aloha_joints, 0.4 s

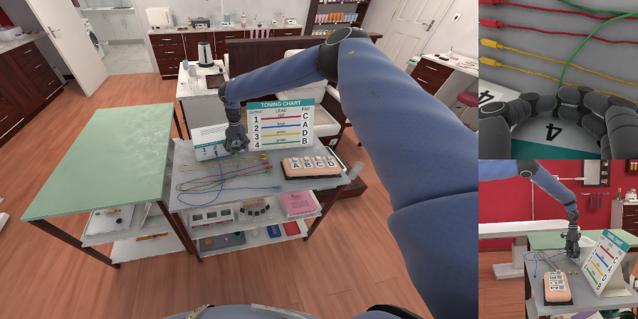R joints 100 7 -126 74 -62 17 47, 888 -6 51, 0 -7 -100, -36 93 -6, 1, tips 0 -14 159, 15 9 161, -15 11 161. Torso joints 777. Base. Camera 139 -5 744, 70 -1 -71, -2 -100 0
[1.743, 0.120, -2.201, 1.290, -1.084, 0.291, 0.816, 0.01, 0.000, -0.014, 0.159, 0.015, 0.009, 0.161, -0.015, 0.011, 0.161, 0.777, 0.000, 0.000, 0.000]

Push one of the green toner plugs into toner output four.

[1.736, 0.143, -2.184, 1.288, -1.065, 0.298, 0.802, 0.00, 0.000, 0.001, 0.150, 0.015, -0.003, 0.153, -0.015, -0.001, 0.153, 0.777, 0.000, 0.000, -0.001]
